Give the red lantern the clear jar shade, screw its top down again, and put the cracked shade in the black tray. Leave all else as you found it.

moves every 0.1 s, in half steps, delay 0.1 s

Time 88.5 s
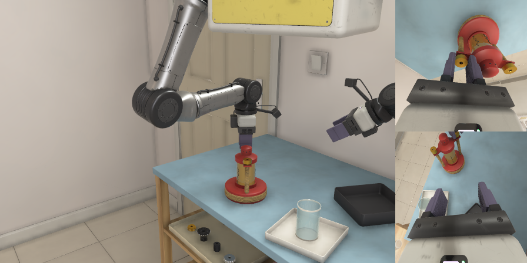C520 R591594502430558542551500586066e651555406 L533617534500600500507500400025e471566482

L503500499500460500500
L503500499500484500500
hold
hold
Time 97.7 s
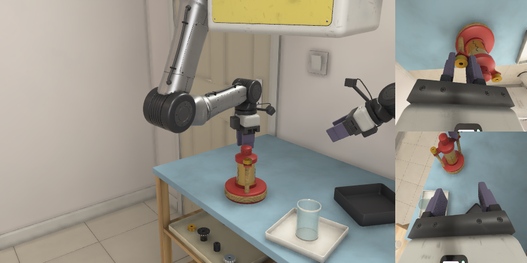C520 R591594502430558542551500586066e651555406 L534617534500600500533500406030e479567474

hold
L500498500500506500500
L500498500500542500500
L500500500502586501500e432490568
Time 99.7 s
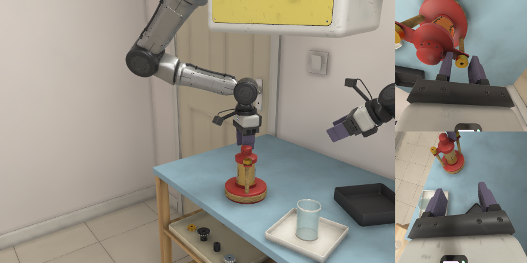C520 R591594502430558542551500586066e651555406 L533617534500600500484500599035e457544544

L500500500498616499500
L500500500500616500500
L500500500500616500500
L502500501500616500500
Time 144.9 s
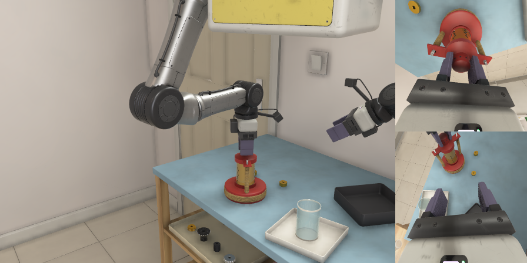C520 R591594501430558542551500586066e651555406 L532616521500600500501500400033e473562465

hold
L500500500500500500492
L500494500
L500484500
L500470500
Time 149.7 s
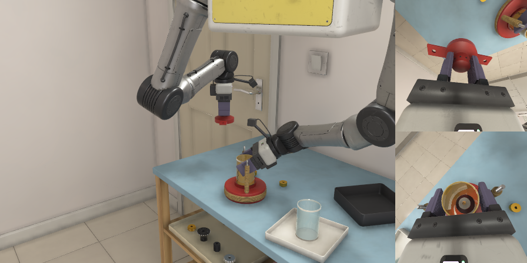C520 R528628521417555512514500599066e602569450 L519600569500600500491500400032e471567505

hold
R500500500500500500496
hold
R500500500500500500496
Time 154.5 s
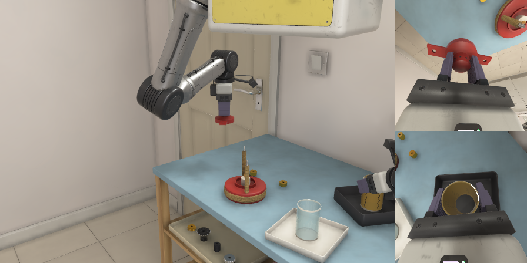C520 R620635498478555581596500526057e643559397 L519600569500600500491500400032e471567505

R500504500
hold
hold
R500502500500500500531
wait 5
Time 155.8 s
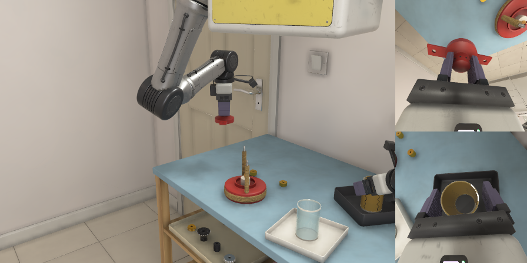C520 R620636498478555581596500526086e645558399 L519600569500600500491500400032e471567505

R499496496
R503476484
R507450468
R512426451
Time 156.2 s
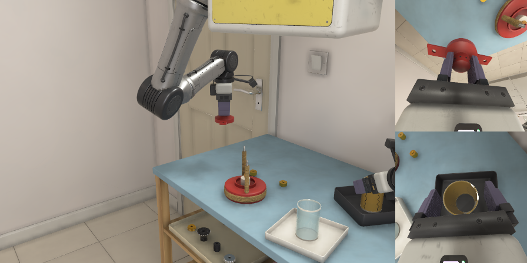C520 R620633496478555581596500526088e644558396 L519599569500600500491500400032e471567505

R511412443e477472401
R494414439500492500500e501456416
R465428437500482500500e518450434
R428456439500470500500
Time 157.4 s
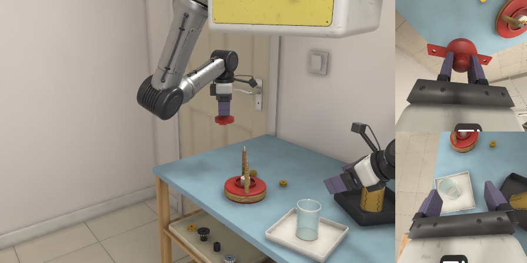C520 R580613462439556556567500574088e643548373 L519600569500600500491500400032e471567505

R455538478498482499500e495518526
R482530492e500512519
Re501504509
R501502498
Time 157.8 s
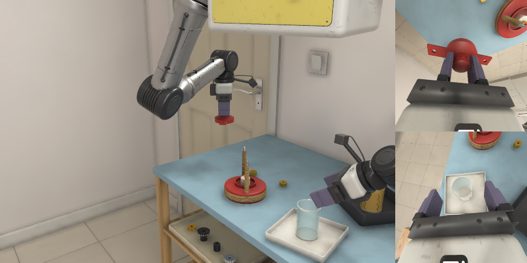C520 R571618458433557548559500581088e642551377 L519600569500600500491500400032e471567505

hold
R499504502
R494520506
R489540513
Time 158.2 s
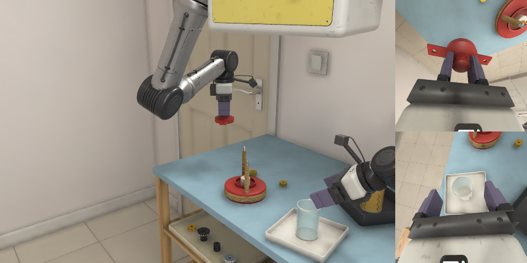C520 R571619458433557548559500581088e642551378 L519600569500600500491500400032e471567505

R478554520
R471558524
R469552521
R476542519
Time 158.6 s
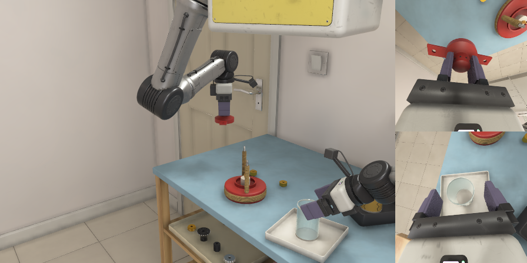C520 R566630462433557548559500581088e639557385 L519600569500600500491500400032e471567505

R483532513
R487522508
R492512504
hold
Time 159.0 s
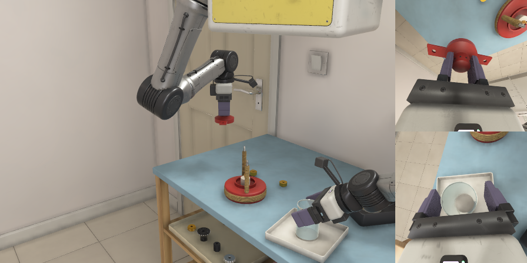C520 R562636465433557548559500581088e635561391 L519600569500600500491500400032e471567505

R502502501
hold
hold
R500500500500500500496
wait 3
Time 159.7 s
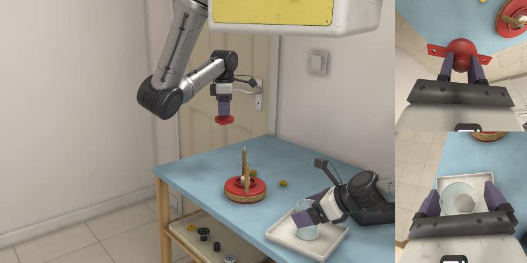C520 R562636465433557548559500581088e635562391 L519600569500600500491500400032e471567505

R500498500500500500496
hold
R500500500500500500496
hold
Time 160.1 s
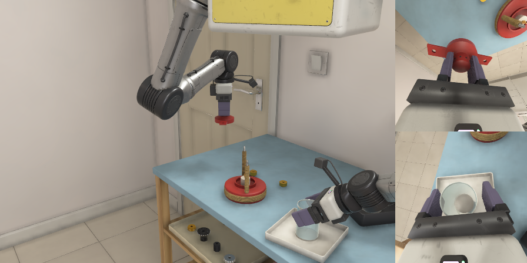C520 R563636465433557548559500581080e635562391 L519600569500600500491500400032e471567505

R500500500500500500496
hold
R500500500500500500496
hold
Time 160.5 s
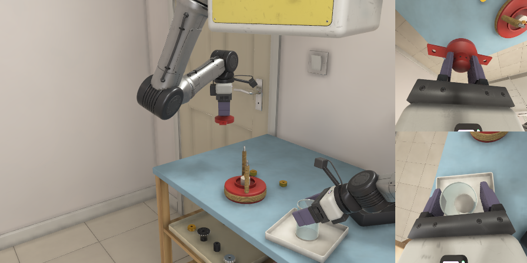C520 R563636465433557548559500581072e635562391 L519600569500600500491500400032e471567505

R500500500500500500496
hold
R500500500500500500496
hold
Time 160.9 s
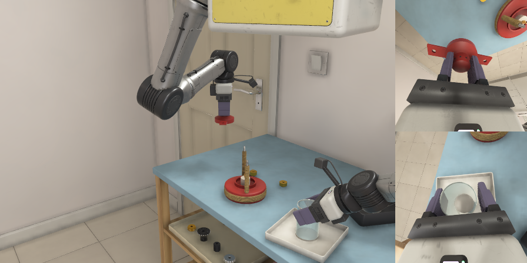C520 R563636465433557548559500581064e635562391 L519600569500600500491500400032e471567505

R500500500500500500496
hold
R500500500500500500496
hold
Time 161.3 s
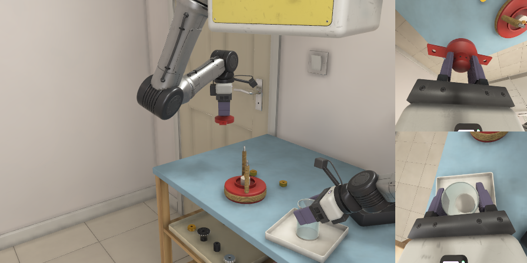C520 R563636465433557548559500581058e635562391 L519600569500600500491500400032e471567505

R500496500
R500482500
R500462500
R498436499
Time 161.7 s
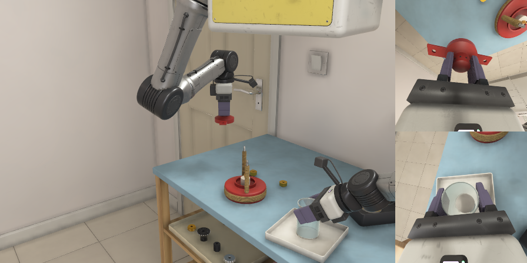C520 R563635465434557548559500581057e635561390 L519600569500600500491500400032e471567505

R498416499
R500402500
R499396504502498501500
R491396514502496501500e500490481
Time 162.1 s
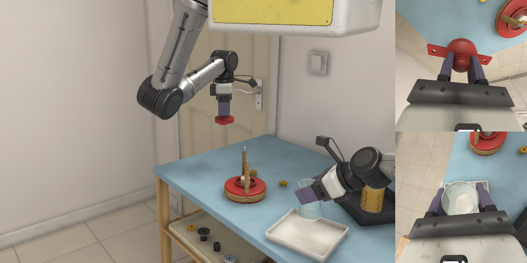C520 R562619465434557548559500581057e632558379 L519600569500600500491500400032e471567505

R482402528499494502500
R467422552499488502500
R454446571502482501500
R447470587502478501500
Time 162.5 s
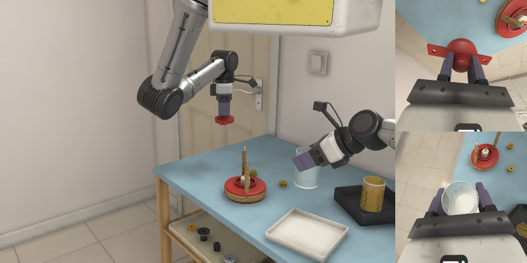C520 R559599470431557545555501584057e631559379 L519600569500600500491500400032e471567505

R444484589500478500500
R443490591500478500500e474540624
R444492589500478500500e474530626
R444492589500478500500e471520627
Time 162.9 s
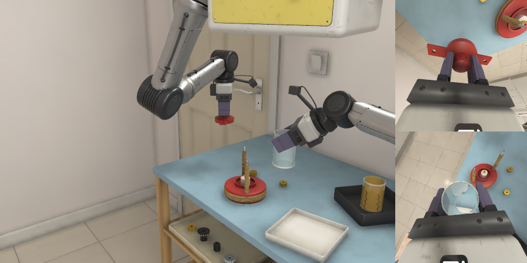C520 R548595488425557534541500591057e625569402 L519600569500600500491500400032e471567505

R444492589500478500500e466510624
R444492589500478500500e463502625
R447492587500480500500e461494620
R451502581500480500500
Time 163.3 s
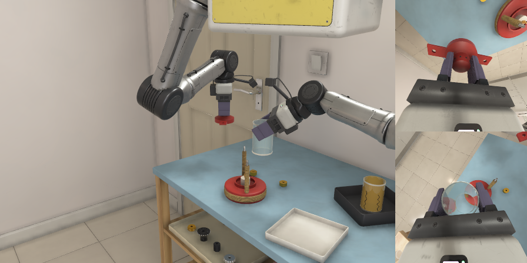C520 R536593507420557521526500597057e618571429 L519600569500600500491500400032e471567505

R457514570500484500500
R474530544500490500500
R489538520
R499530502
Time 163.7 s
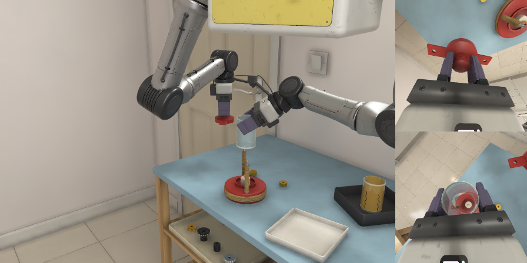C520 R527596521418557512514500599057e610569447 L519599569500600500491500400032e471567505

hold
hold
hold
R502520501
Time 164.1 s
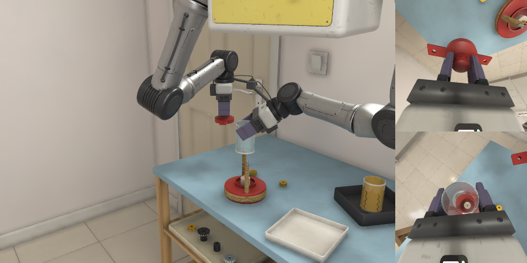C520 R527600521418557512514500599057e609569447 L519600569500600500491500400032e471567505

R502544501
R501566498
R501576498
R503574499
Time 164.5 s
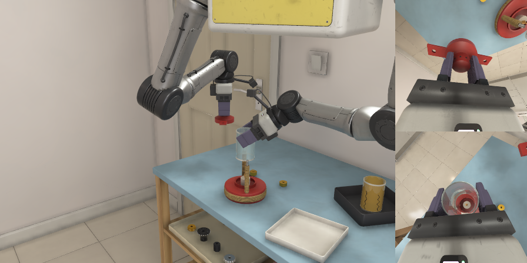C520 R528607521418557512514500599057e607570446 L519600569500600500491500400032e471567505

R503564499
R503552499
R503538499
R502520501
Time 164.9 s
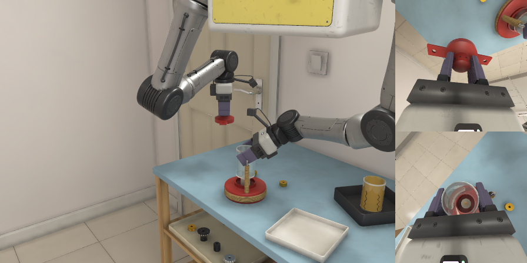C520 R528621521418557512514500599057e602570447 L519600569500600500491500400032e471567505

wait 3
R500500500
hold
hold
R499510502
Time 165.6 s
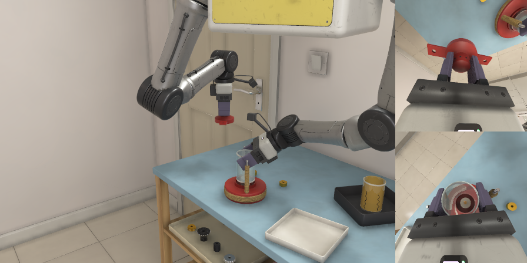C520 R528624521418557512514500599057e601570447 L519600569500600500491500400032e471567505

R499520502
R499524502
R500520500
R500514500
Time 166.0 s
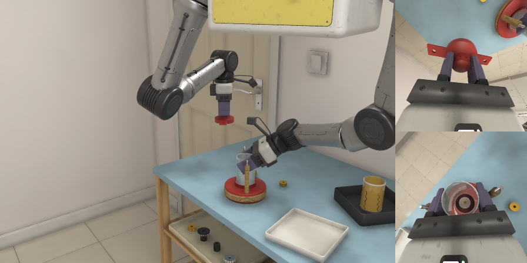C520 R528627521418557512514500599057e600570448 L519600569500600500491500400032e471567505

R500506500e504498508
hold
hold
R500504500500500500510
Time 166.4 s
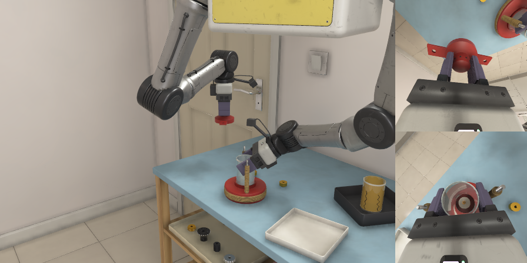C520 R528628521418557512514500599057e600570449 L519600569500600500491500400032e471567505

R500504500500500500509
hold
hold
R500500500
hold
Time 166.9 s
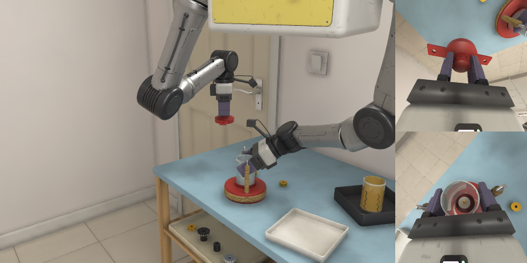C520 R528629521419557512514500599066e599570449 L519600569500600500491500400032e471567505

R504496499
R518474498
R535450495
R553428493
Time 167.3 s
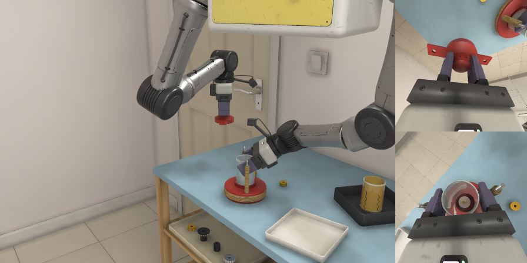C520 R529627521418557512514500599066e601570448 L519600569500600500491500400032e471567505

R562416492 L502500494
R572418487500504500500 L510500463500498500500
R584430478500510500500 L520500429500496500500
R596450467500516500500 L527502403500494500500e500500426
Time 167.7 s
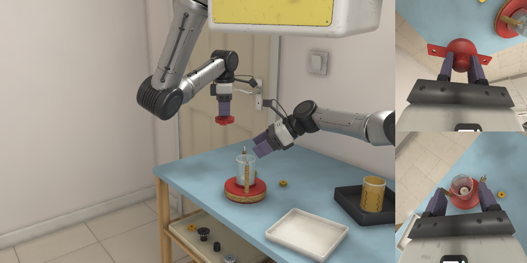C520 R541611520419557513516500599066e616570442 L520599567500600500492500400032e471567503

R602464463500522500500 L528500400500494500500e501496422
R604470462500524500500 L528498400500494500500e504494421
R605472460499524502500 L529500398500494500500e506492420
R605472460499526502500 L529500398500492500500e506488420
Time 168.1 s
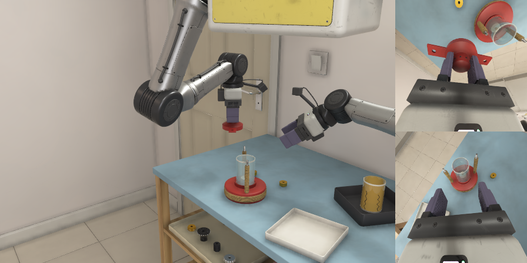C520 R562602512422558524529499596066e630568426 L525599547500600500496500400032e471567487

R604472462500526500500 L529502402e506482420
R602474463500524500500 L525514414500494500500e506480428
R592476466500522500500 L520528429e504480440
R558484480500514500500 L511540457e502488463
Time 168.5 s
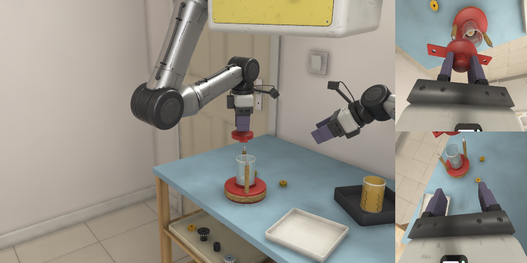C520 R583596504427558538546500589066e641562409 L531600527500600501500501400032e472563470

R522494493 L504542482498498499500e501494485
L498528499
L499510502500500500500
hold
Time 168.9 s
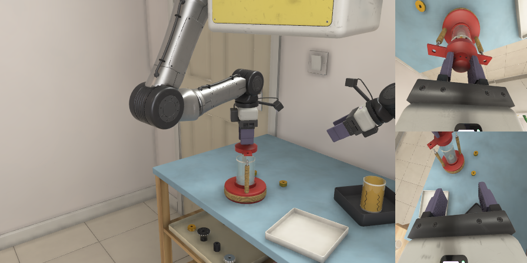C520 R591594502430557542551500586066e645559403 L532608521500600500502500400032e472562465

hold
hold
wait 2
L498508499
L498514499
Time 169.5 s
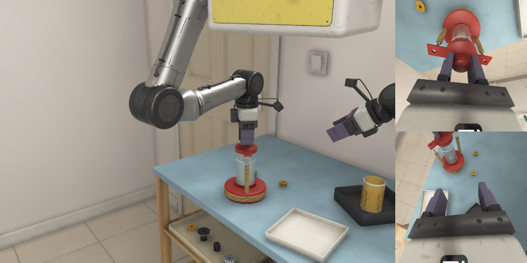C520 R591594501430558542551500586066e645559403 L532608521500600500502500400032e472562466

L498518499
L500516500
L500514500
L500512500
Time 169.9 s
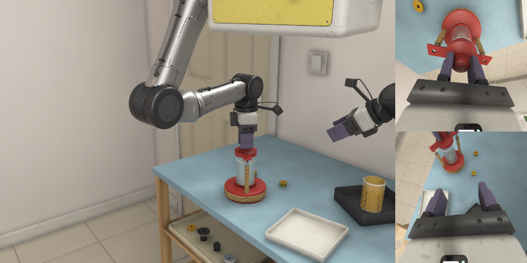C520 R591594501430558542551500586066e645559403 L532611521500600500502500400032e472562465

L500508500
hold
hold
hold
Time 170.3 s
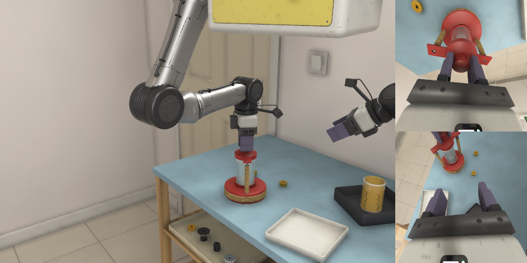C520 R591594501430558542551500586066e645559403 L532613521500600500502500400032e473562465

L500506500
L500512500
L500516500
L500514500
L500508500
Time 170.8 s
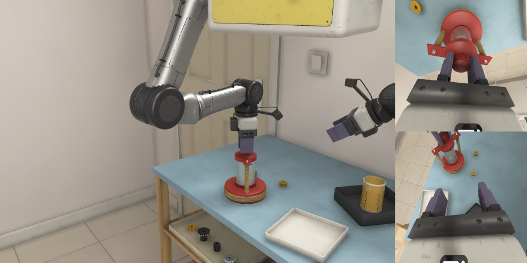C520 R591594501430558542551500586066e645559403 L532615521500600500502500400032e473562465

hold
hold
L500502500500500500518
hold
hold
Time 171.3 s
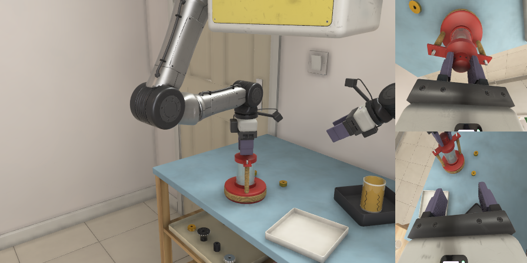C520 R591594501430558542551500586066e645559403 L532616521500600500502500400032e473562465

hold
hold
hold
L500484500
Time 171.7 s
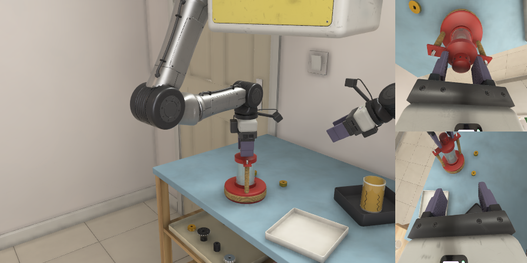C520 R591594501430558542551500586066e645559403 L532616521500600500502500400050e473562465

L500456500e493498502
L517440506500502500500e507508511
L547446516500504500500e537526528
L579464527500506500500e567542544
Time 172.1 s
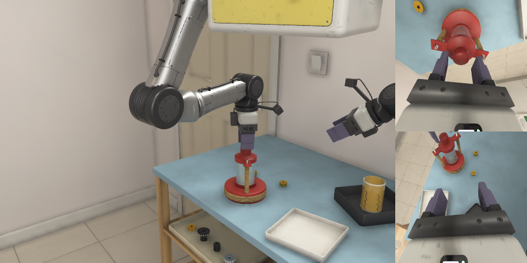C520 R591594501430557542551500586066e645559403 L533609521500600500501500400050e473562466

L598484534500506500500e587546555
L603502538500508500500e592540559
L603518538500512500500e589532560
L586542532500520500500e565522556
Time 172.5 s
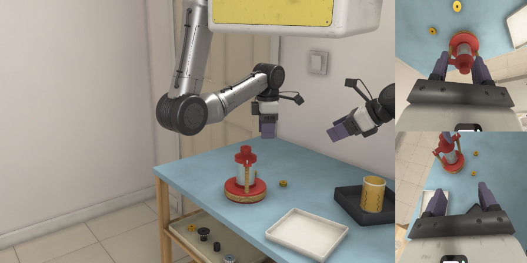C520 R591594501430558542551500586066e645559403 L551605528500600500496500400050e489571476

L561572521500528500500e532512547
L530596510500532500500e504506537
R498500499 L509608503501530498500e490502528
L500602500501522498500e491502520
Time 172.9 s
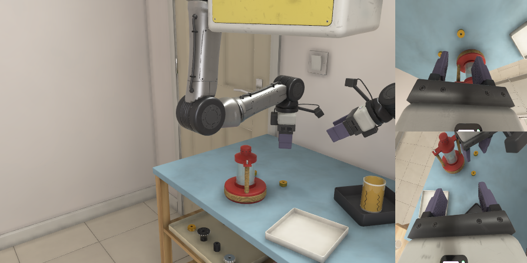C520 R591594502430558542551500586066e645559403 L565618532499600500479500402050e498574486

L496588499e498500512
L498560499e502502507
L498528499
hold
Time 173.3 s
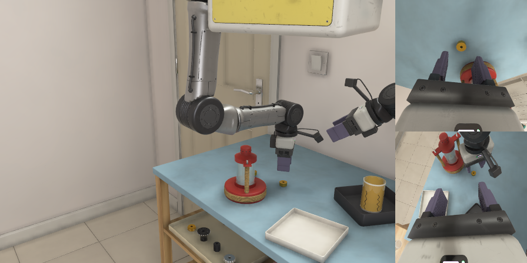C520 R591594501430558542551500586066e645559403 L565636532500600500470500405050e498574490

L498500499
hold
L500512500
L498534499
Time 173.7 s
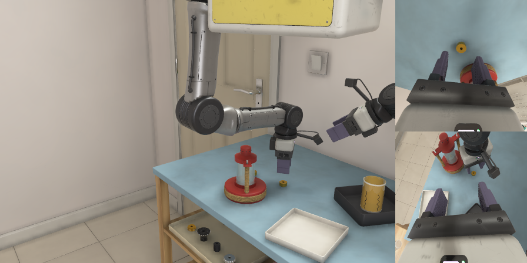C520 R591594501430558542551500586066e645559403 L565637532500600500470500405050e497574490

L500548500
L500552500
L500544500
L498534499
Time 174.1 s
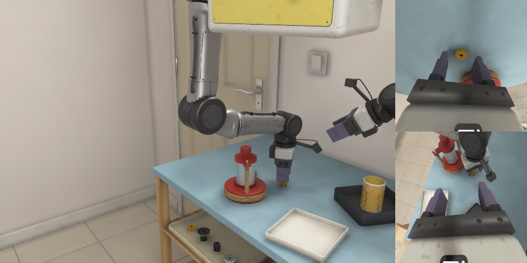C520 R591594501430558542551500586066e645559403 L565646532500600500470500405050e500575490

L498522499
L500510500
hold
hold
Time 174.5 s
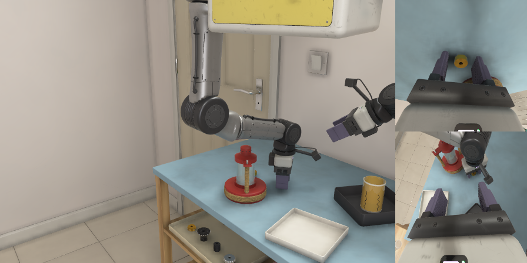C520 R591594501430558542551500586066e645559403 L565651532500600500470500405050e501575491

L500500500500500500492
hold
hold
L500500500500500500492
L500500500500500500492
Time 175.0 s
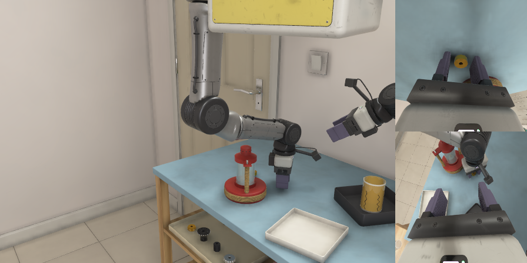C520 R591594501430558542551500586066e645559403 L565651532500600500470500405042e501575491

L500500500500500500492
L500500500500500500492
L500500500500500500492
L500500500500500500492
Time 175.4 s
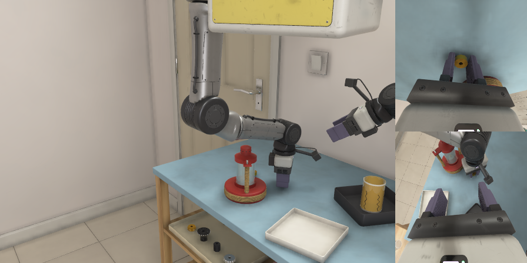C520 R591594501430558542551500586066e645559403 L565651532500600500470500405026e501575491

hold
hold
L500500500500500500492
L500484500
L500454500e484498497
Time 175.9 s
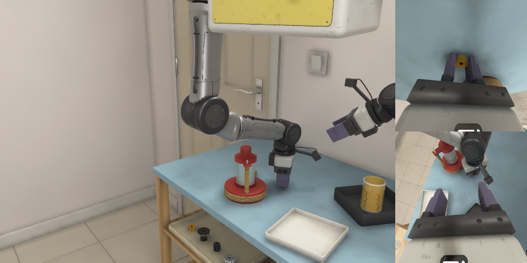C520 R591594501430558542551500586066e645559403 L565651532500600500470500405023e501575491

L499424502e479496495
L499404502e480496491
L500392500500496500500e487498487
L500388500500486500500e498498482
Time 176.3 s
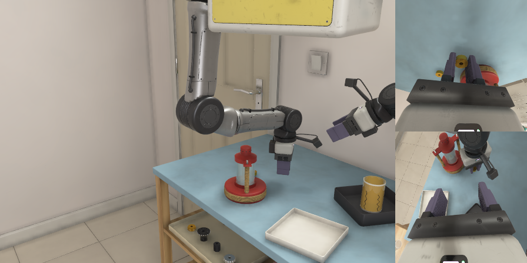C520 R591594502430557542551500586066e645559403 L565637533500600500470500405023e497574489

L496388499499476502500e508498475
L493388496499468502500e517498470
L479402480497466501500e505494460
L452422462500472500500e479486444
